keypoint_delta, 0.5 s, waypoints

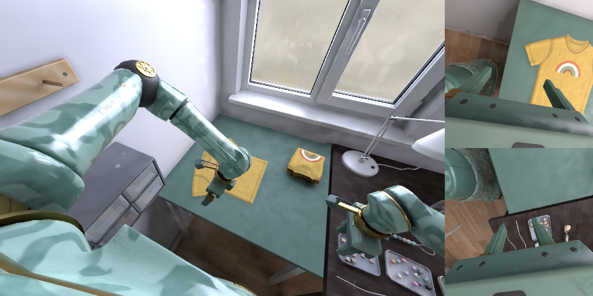R 341 536 138, 0 100 -1, 44 1 90, 54. L -35 554 314, -34 93 13, 41 2 91, 110. Base. Camera 735, 0 73 68, 100 0 0

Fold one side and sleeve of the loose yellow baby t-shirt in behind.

R500500500 L500500500 B559502501
